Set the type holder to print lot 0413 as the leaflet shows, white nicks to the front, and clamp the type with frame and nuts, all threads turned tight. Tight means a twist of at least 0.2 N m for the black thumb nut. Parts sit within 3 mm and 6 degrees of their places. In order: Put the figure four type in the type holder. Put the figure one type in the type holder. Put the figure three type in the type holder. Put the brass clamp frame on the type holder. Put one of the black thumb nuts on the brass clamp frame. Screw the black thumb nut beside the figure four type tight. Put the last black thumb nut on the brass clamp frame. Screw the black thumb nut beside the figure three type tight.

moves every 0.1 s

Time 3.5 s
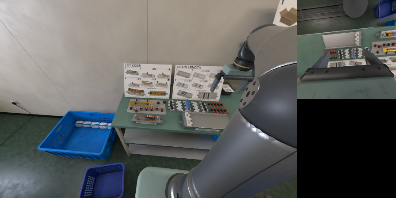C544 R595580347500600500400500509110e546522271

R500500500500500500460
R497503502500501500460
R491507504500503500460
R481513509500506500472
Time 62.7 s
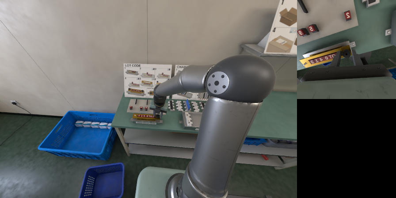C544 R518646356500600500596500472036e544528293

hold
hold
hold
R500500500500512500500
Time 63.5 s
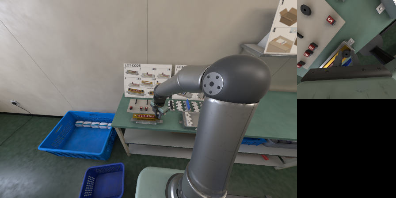C544 R518646356500600500561500420026e541527292

R500500500500559500500
R500500500500559500500
R500500500500559500500
R500500500500559500500
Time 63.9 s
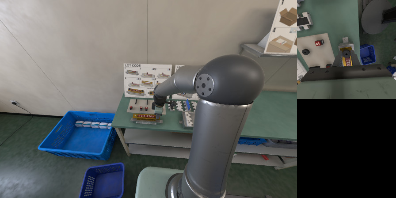C544 R518646356500600500475500403026e537527291

R500500500500559500500
R500500501500559500500
R500500501500558500500
R500500501500558500500
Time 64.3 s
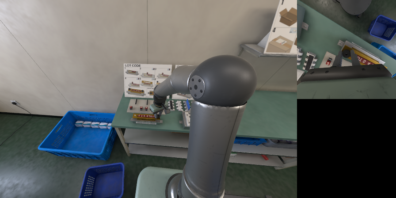C544 R518646356500600500409500459026e534527290

R500500501500559500500
R500500501500559500500
R500500501500559500500e488500497
R500500501501559500500
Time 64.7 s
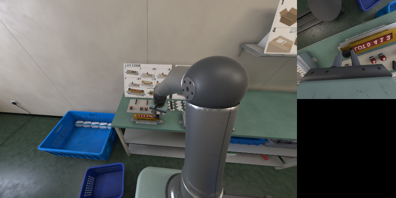C544 R518646356500600499411500546026e530527289

R500500501501559500500
R500500501500559500500
R501500501500559500500
R501500500500559500500
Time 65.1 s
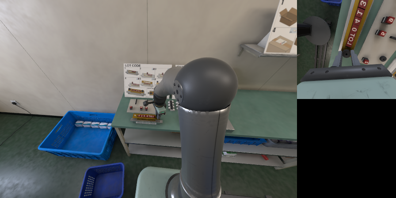C544 R518646356500600500480500598026e526528288

R501500500500559500500
R501501500500557500500
R501501500500553500500
R501500500500538499500
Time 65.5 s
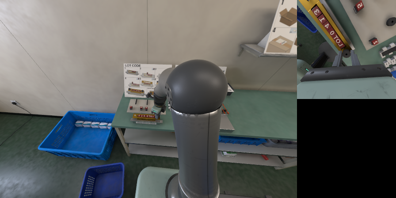C544 R518646356499600500553500585026e521528288

R500500500500518499500
hold
R501500500500500500500
hold
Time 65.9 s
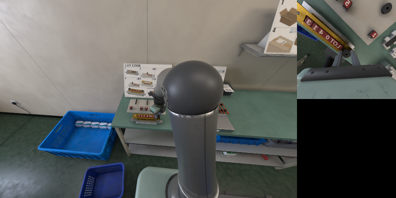C544 R518646356500600500573500568026e520528287

hold
R500500500500500500510
hold
hold
hold
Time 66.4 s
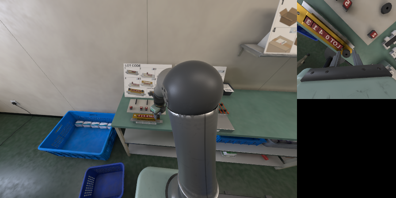C544 R518646356500600500573500568036e520528287

R500500500500489500500
R500500500500471500500
R501500500500457500500
R500500500500450500500
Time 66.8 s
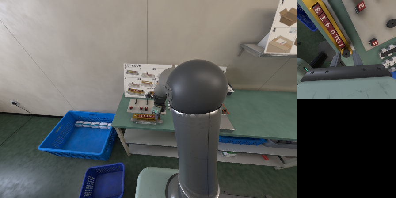C544 R518646356500600500542500591036e523528288

R500500500500447500500
R500500500500446500500
R500500500500446500500
R500500500500446500500
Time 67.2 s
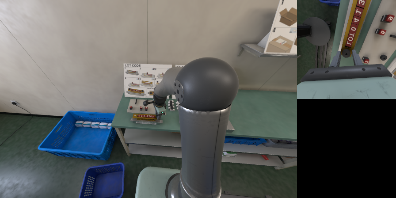C544 R518646356500600500462500593036e527527289

R500500500500446500500
R500500500500446500500
R500500500500446500500
R500500500500446500500
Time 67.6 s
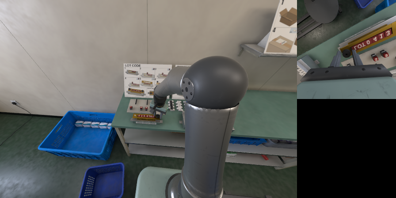C544 R518646356500600500410500545036e531527289

R500500500500446500500
R500500500500445500500
R500500500500446500500
R500500500500446499500
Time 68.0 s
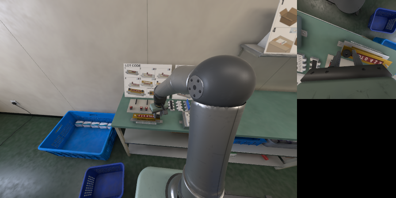C544 R518646356500600500411500455036e534527290

R500500500500446499500
R500500500500446500500
R500500500500446500500
R500500500500446500500
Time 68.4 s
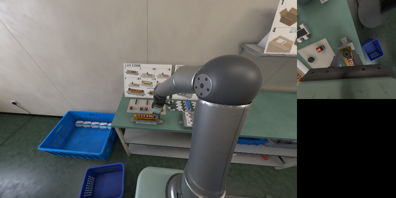C544 R518646356500600500473500404036e537527291

R500500500500445500500
R500500500500446500500
R500500500500446500500e505501502
R500500500500446500500
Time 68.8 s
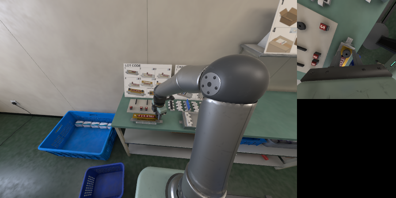C544 R518646356500600500553500415036e541527292

R500500500500448500500
R500501500500452500500
R500500500500465500500
R500500500500484500500
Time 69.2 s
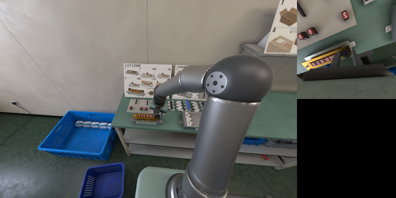C544 R518646356500600500595500468036e544528293

R500500500500496500500
R500500500
hold
R500500500500500500464
hold
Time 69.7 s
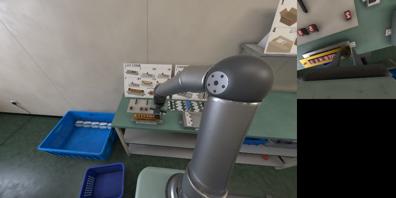C544 R518646356500600500596500472032e544528293

hold
hold
R500500500500511500500
R500500500500531500500
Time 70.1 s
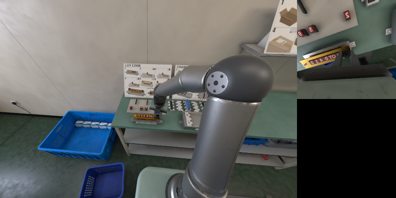C544 R518646356500600500594500466024e544528293

R500500500500546500500
R500500500500554500500
R500500500500557500500
R500500500500558500500
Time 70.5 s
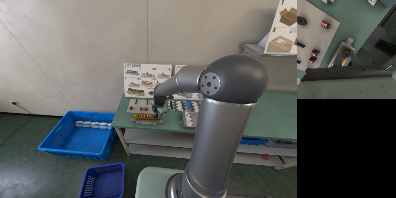C544 R518646356500600500543500410024e540527292

R500500500500558500500
R500500500500558500500
R500500500500558500500
R500500500500559500500
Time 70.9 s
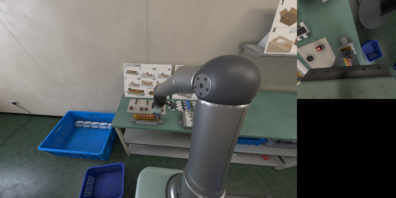C544 R518646356500600500457500410024e536527291

R500500501500559500500
R500500501500558500500
R500500501500558500500
R500500501500559500500
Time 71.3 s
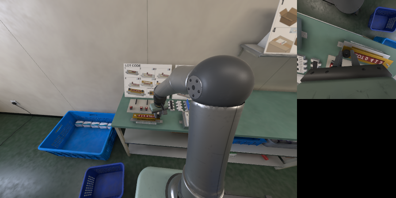C544 R518646356500600500403500477024e533527290

R500500501500558500500
R500500501500558500500
R500500501500558500500
R500500501500559500500
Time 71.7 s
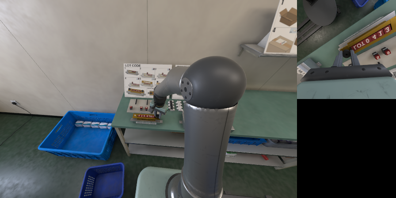C544 R518646356500600500421500561024e529527289

R500500501500557500500
R501500501500554500500
R501500500500550500500e488501497
R501500500500544500500
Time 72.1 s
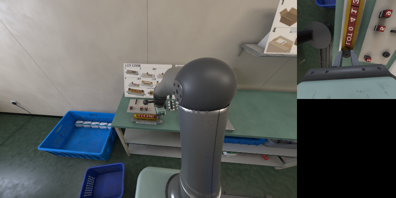C544 R518646356499600500491500600024e525528288

R500500500500537499500
R501500500500531499500
R500500500500521500500
R500500500500510500500
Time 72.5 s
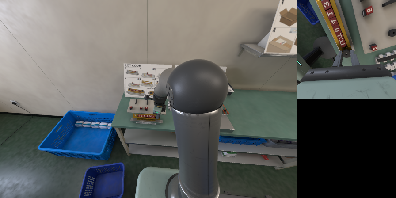C544 R518646356500600500535500594024e522528288

hold
hold
R500500500500506500500
R500500500500511500500
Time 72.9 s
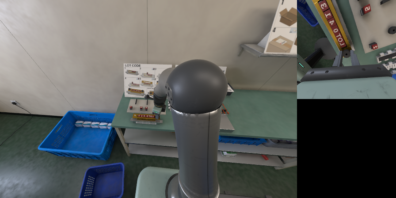C544 R518646356500600500540500592024e522528288

R500500500500509500500
hold
hold
R500500500500501500517
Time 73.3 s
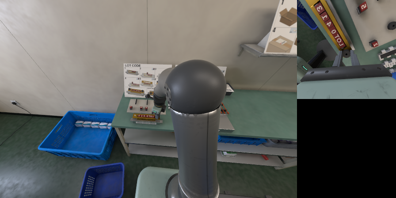C544 R518646356500600500546500589024e522528288

hold
hold
R500500500500501500500
R500499500
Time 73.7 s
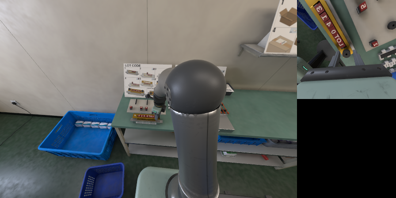C544 R518646356500600500547500588041e522528288

R500494500
R501487503500499500500
R502482513500491500500
R503481525500481500500
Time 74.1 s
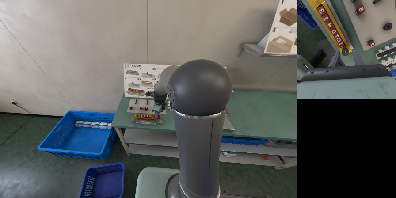C544 R518641358500600500542500591041e523527287

R503490532500469500500
R503499533500460500500
R504503532500457500500
R503502529500456500500
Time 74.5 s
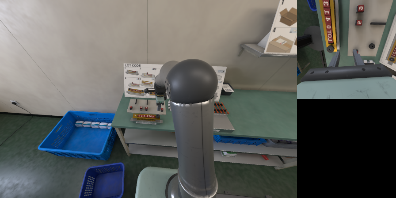C544 R519639372500600500488500599041e523531296

R503502527500455500500
R503503526500455500500
R503503526500456500500
R503502526500456500500
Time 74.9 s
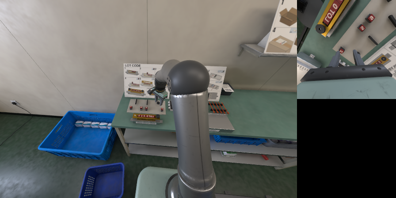C544 R521640384500600499428501570041e526536306

R503502527501456501500
R503504527501456501500
R503509526500456500500
R503515525500458499500
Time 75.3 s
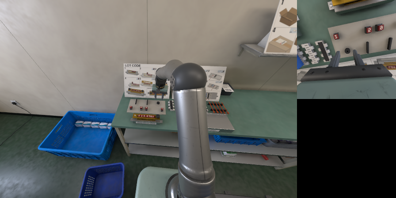C544 R522642396500600500400500509041e531543316

R502521518500464500500
R501524509500472500500
R500519503501483500500
R499512500501493500500
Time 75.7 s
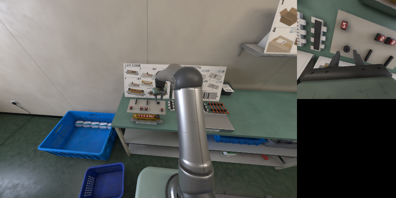C544 R522651401500600500406500467041e534549323

hold
R500501500500500500500
hold
hold
R500504500
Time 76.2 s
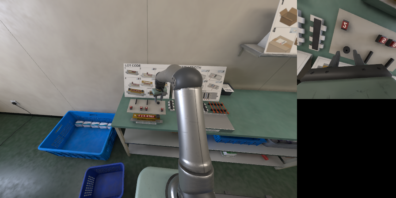C544 R522652401500600500406500465041e534549323

R500509500
R500514500500499500500
R500515500
R500511501
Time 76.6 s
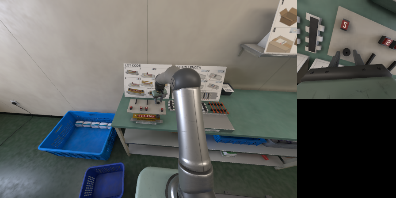C544 R522658401500600500406500465041e534551325

R500507500
hold
R500501500
hold
hold
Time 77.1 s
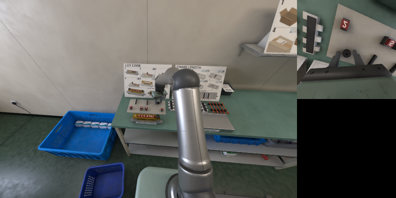C544 R522660401500600500406500465041e534552326

R500500500500500500460
hold
hold
hold
R500496500
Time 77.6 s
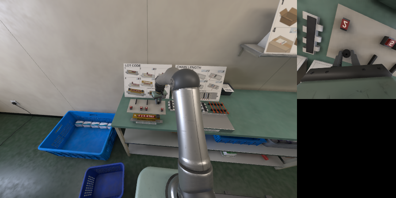C544 R522660401500600500406500465025e534552326

R500489500
R500477500500496500500
R499463499500488500500
R494458494500477500500
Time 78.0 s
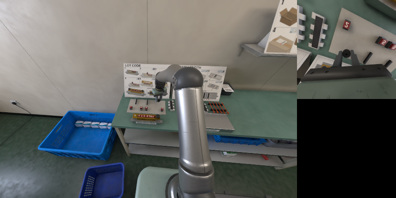C544 R522650401500600500410500457025e535548322

R485464486500464500500
R477477480499456500500
R474490476499453500500
R473499476500453500500
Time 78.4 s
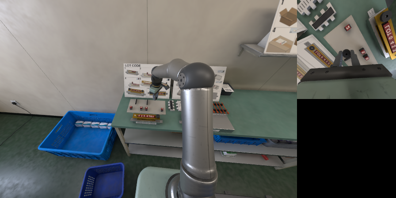C544 R513639393500600500452500412025e537541315

R474500476500453500500
R475500477500453500500
R475500478500454500500
R476500478500454500500
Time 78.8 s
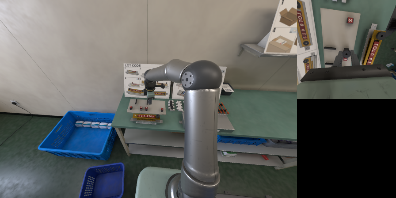C544 R502639382500600500522500402025e538538311

R475500477499454500500
R475500477499454500500
R474500477500454500500
R472500475500454501500
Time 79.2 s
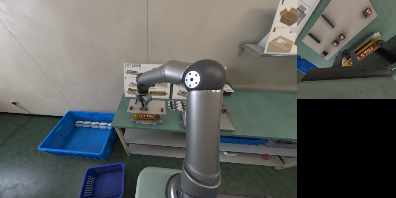C544 R491639372500600500580500440025e538537309

R470500473500455501500
R472501474500461500500
R475502476500469500500
R482505484500480500500
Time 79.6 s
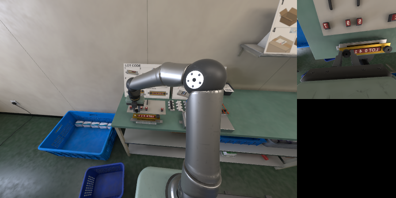C544 R479639361500600500600500495025e537536308

R491508492500491500500
R497508498
hold
hold
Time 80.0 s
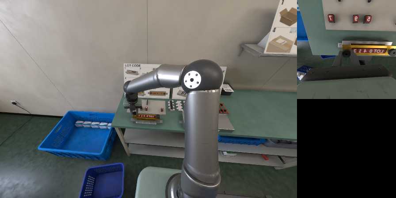C544 R477642359500600500600500504025e536537309

hold
R500502500
R500503500
R500505500
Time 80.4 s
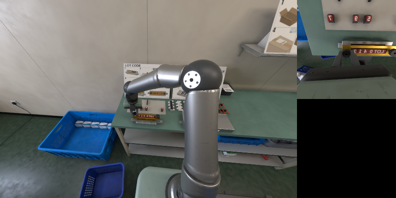C544 R477643359500600500600500503025e536537309

R501505500
R500505500
R500505500500503500500
R500504500500520500500
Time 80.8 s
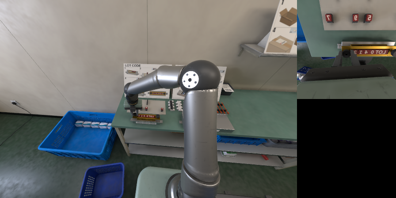C544 R477645359500600500600500497024e536538310

R500501500500540500500
R500501500500552500500
R500501500500557500500
R500501500500558500500
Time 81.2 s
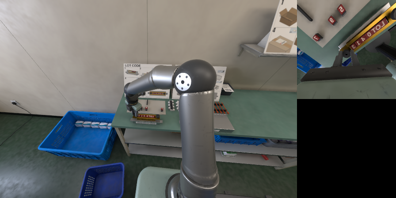C544 R477645359500600500568500427024e531536307

R499501500500559500500
R499501500500559500500
R499501500500559500500
R499501500500559500500
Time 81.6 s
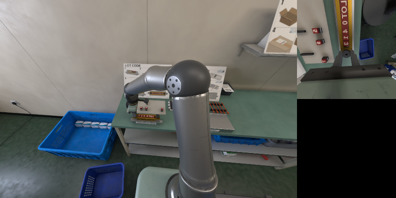C544 R477645359500600500485500401024e525534303

R499501500500558500500
R499501500500559500500
R499501500500559500500
R500501501500559500500
